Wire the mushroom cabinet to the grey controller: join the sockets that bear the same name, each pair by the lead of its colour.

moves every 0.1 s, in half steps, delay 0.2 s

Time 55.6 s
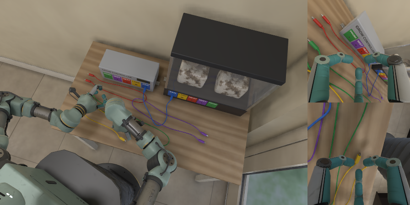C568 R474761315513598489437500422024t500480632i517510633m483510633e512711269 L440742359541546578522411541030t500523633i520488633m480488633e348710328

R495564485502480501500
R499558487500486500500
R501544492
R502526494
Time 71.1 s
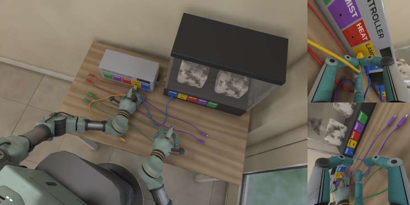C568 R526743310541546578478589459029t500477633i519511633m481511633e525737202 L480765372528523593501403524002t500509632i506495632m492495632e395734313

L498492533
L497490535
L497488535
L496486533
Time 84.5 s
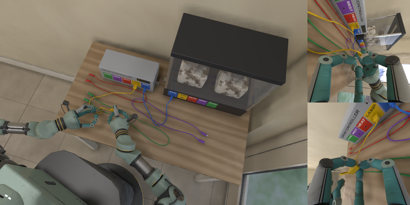C568 R458753342469530590512595472009t500484633i508506631m491507631e522732235 L440747334588518544498408540019t500518632i515491632m485491632e323712303

hold
R499498497502500501500 L500498496
hold
hold
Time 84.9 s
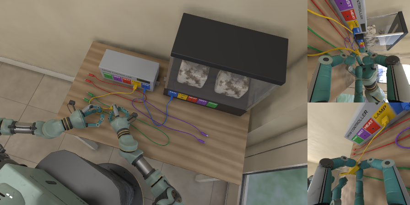C568 R457753343467526591513597478009t500484633i508506631m491507631e520733234 L443748335588517544498408540019t500518632i515491632m485491632e325714303

hold
L504500501500506504500
L507502503500514511500
L512506507499524519500
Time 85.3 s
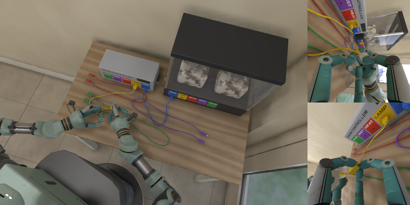C568 R457753343467525591513597478009t500484633i508506631m491507631e520733234 L443748335589518543500408540019t500518632i515491632m485491632e325714304

L517510511500532523500
L520512514500530522500
Rt500511491i500493498m501491496 L527514514500524517500
L529510513
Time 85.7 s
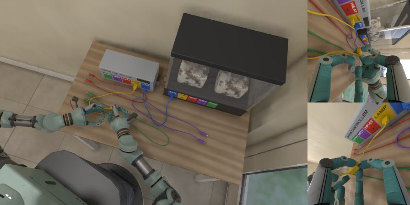C568 R457753343467525591513597478009t500484633i508506631m491507631e520733234 L445750336591528530515409539019t500518632i515491632m485491632e327707314

L530504511
L528500511
L527496508
hold
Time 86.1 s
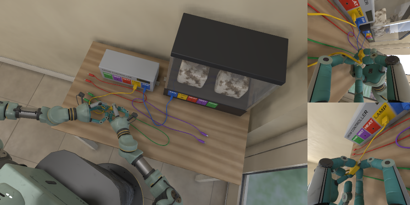C568 R457753343467525591513597478009t500484632i509505631m491507631e520733234 L450752339592532525521410538019t500518632i515491632m485491632e331706319

L510496502
hold
hold
hold
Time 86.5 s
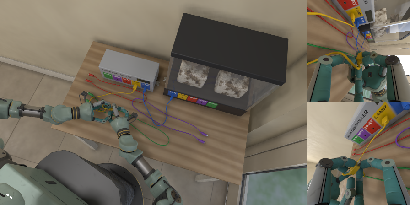C568 R457753343467525591513597478009t500484632i509505631m491507631e520733234 L452752339592532525521410538019t500518632i515491632m485491632e334706321

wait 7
L501500496t500495500i496502500m504502500
L504502495
Lt500495500i496502500m504502500
Lt500496500i496503500m504503500
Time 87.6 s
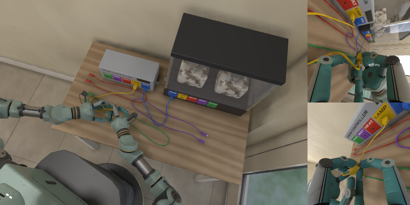C568 R457753343467525591513597478010t500484632i510505631m491507631e520733234 L453752339592532525521410538013t500514632i513492633m487493632e334706321

Lt500501500i498501500m504503500
Lt500497498i497502498m503502498
L501498496t500495497i495503496m505503496
Lt500494497i495503496
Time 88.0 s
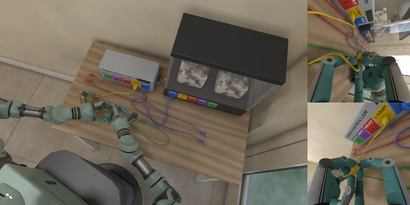C568 R457753343467525591513597478010t500484632i510505631m492508631e520733234 L453752339592532525521410538008t500514633i510494632m491495632e334707321

Lt500494497i495503497m505503497
Li494504496m506503496
Lt500493496m506504495
Rt500511492i498494497m500490497 Li493504495m507504495
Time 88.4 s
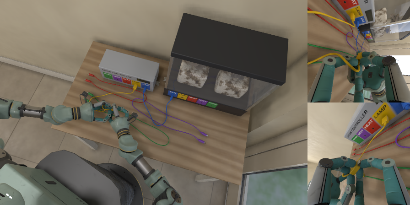C568 R457753343467525591513597478010t500484632i510505631m492508631e520733234 L453752339592531525521410538005t500512632i509495631m492495632e334707321

Lt500492495i492505494m508505494
hold
Lt500491494i491506493m509505493
hold
Lt500490494i490506492m510506492 B502497497
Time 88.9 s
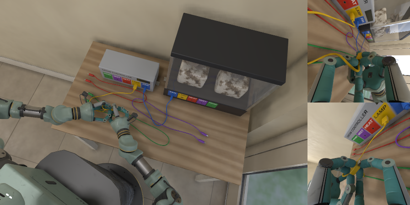C568 R457753343467525591513597478010t500484632i510505631m492508631e520733234 L453752339592531525521410538005t500512632i508495631m492495631e334707321

Lt500490493i489507491m511506491 B509489489
B519476476
Lt500489492i488507490m512507490 B528464465
B534455456
Lt500488492i486508489m513508489 B537451452
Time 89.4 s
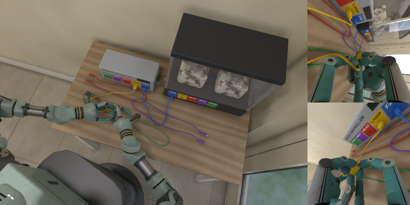C568 R468753342471525592513597477010t500484632i510505631m492508631e531733229 L464752338593530521521410537005t500512632i508495631m492496631e351707327

Lt500487491i486508488m514508488 B536451452
B533456457
Lt500486490i485509487m515509487 B526465466
Li484510486m516509486 B518477477
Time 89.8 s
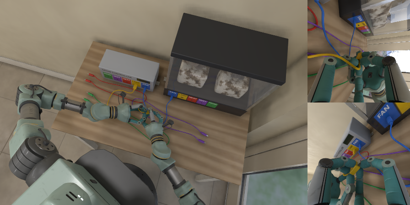C568 R511754337483525595508597476010t500484632i510505631m491508631e555733216 L506752334594532509527410534004t500512633i508495631m492496631e388707337

B508490489
Lt500485489i483510485m517510485
hold
hold
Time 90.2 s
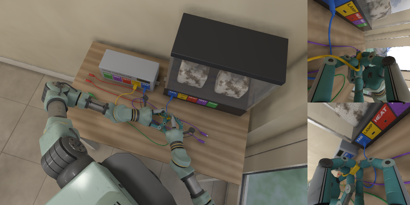C568 R527753332488525596507597476010t500484632i510505631m491508631e562733212 L522752329595532503529410532004t500512633i508495631m492496631e400707338

hold
hold
hold
hold
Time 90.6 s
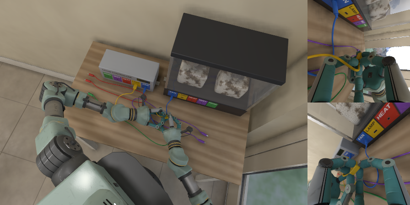C568 R525753332488525596508597475010t500484632i510505631m491508631e562733212 L520752330595531503528410532004t500512633i508495631m492496631e400707339

hold
Rt500511493i497494497m499490498
hold
hold
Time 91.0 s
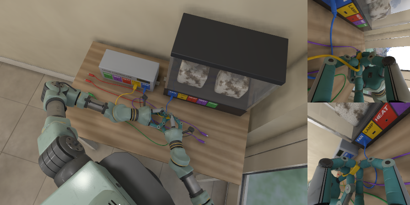C568 R526753332488525596508597475010t500484632i510505631m491508631e562733212 L520752330595531503529410532004t500512633i508495631m492496631e400707339

hold
Rt500509494i497495497m502496498 L501498498500500500500
Rt500503498i499498499m500497499
R499496497t500499500i501500500m499500500
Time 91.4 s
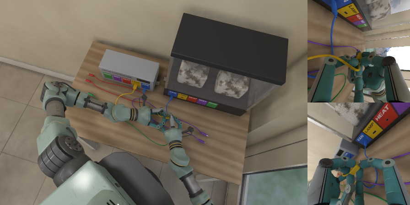C568 R526753332488525596508597475010t500484632i510506631m491508631e562733212 L521752330595531503529410532004t500512633i508495631m492496631e400707339

Rt500497500i502501500m498501500 L499498497
Rt500496500i504501500m497501500
Rt500496500i504501500m496502500
Rt500496500i509503501m491503501 Lt500487491i487508489m514507489
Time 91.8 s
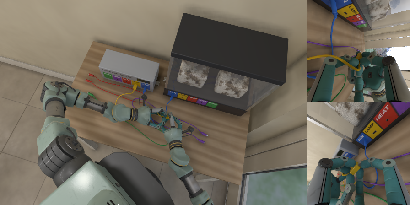C568 R525753332488525596508597476015t500482632i511508631m490509631e562733212 L520752330595531503528410532004t500512633i508495631m492496631e400707339

Rt500498500i509503501m493502501 Lt500488492i488507490m513506490
Ri508503500m495501501
Ri504502500m498500501 Li487507490m513507490
Ri499500500
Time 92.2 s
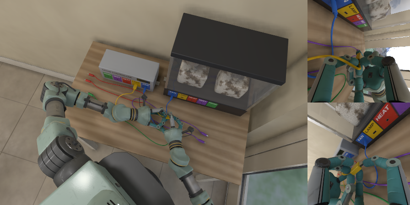C568 R526753332488525596507597476027t500478632i520511632m483511632e562733212 L520752330595531503529410532004t500511633i508495632m492496632e400707339

hold
R502498494
R507494481
R513490466
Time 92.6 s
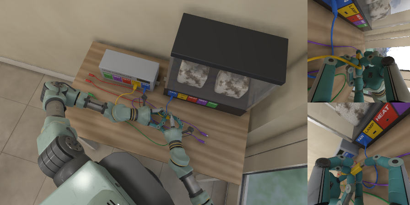C568 R526753332488525596508597476028t500478632i520511632m481511633e562733212 L520752330595531503529410532003t500511633i508495632m492496632e400707339

R519486456
R519484456
R515488467
hold
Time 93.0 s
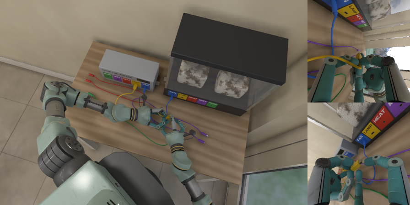C568 R528752327488525596507597476028t500478632i520511632m481511633e565732206 L520752330595531503529410532003t500511633i508495632m492496632e400707339

hold
hold
R506492479 L506500500504490501500
R515488459500504500500 L512502502506478502500
R543484437495516502500 L526506505512460502500
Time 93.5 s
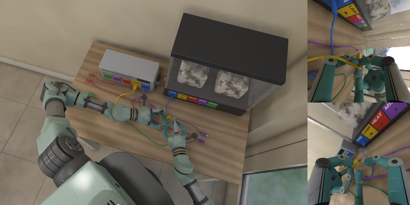C568 R529751325488525596508597476028t500478632i520511632m481511633e566732204 L520752330595531503529410532003t500511633i508495632m492496632e400707339

R572480429492530505500 L534512511516444504500
R599480424489542507500 L546518515523426507500e580628423
R614480423487548506500 L552524522525410507500t500486490i484509487m516508487e609660381
R620480419485552505500 L557528526529400509500t500485488i483510485m518509485e643672340
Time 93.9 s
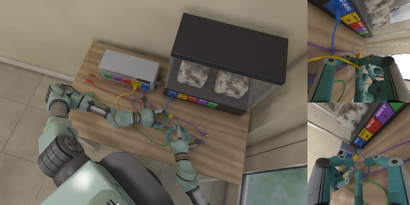C568 R537749315497528596503596472028t500478632i520511632m481511633e569731194 L525753332591531527522408532003t500511633i508495632m492496632e408717335

R625480419485552505500 L559528531529394509500t500484488i482510484m519510484e675650320
R625478417485554507500 L556526527527402508500i482511484e684610328
R625480419486554508500 L550522525525414507500t500484487e677568353
R619480423486552508500 L540522530519436505500e641530403
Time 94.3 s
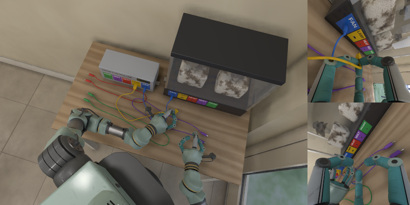C568 R560746301526537589489593464028t500478632i520511632m481511633e570730183 L535759340556526579509404525003t500510634i508495632m492496632e433742308

R610482428487548506500 L529520541512458502500
R589484444488540504500 L521518546506478500500t500485488i482510485m518510485
R565488458491530501500 L513516545t500488491i486508489m514508489
R537490475496518500500 L507510533
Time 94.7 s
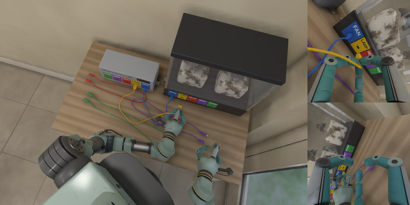C568 R578744289546544577476590463028t500478632i520511632m481511633e571728177 L539762345531519593505402519003t500510634i508495632m492496632e452746296

hold
Lm515508488
hold
hold
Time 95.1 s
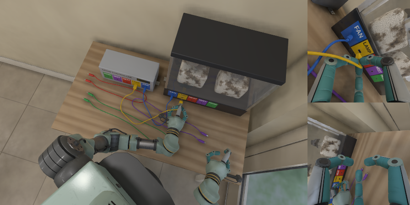C568 R585743285553547571472588463028t500478632i520511632m481511633e571728176 L541764350529519594504402518003t500510634i508495632m492496633e454745298

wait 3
R495498502 L496498500
R494498504
hold
L497498501
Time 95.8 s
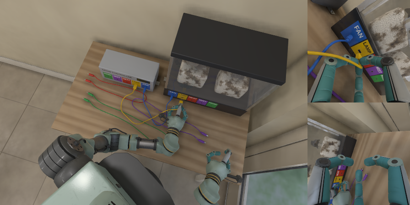C568 R585743285553547571472588463028t500478632i520511632m481511633e571728177 L541764350529519594504402518003t500510634i508495632m492496633e454745298

hold
R498496499
hold
L497496503
L500496513500502500500
L501496520
